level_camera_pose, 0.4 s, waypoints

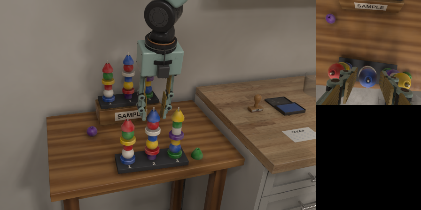R 10 512 905, -4 98 17, 97 0 24, 54. Base. Camera 720, 2 47 88, 100 -5 0
R502628476496598517597500524054 B500500500

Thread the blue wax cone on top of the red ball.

R503606472496598517597500525054
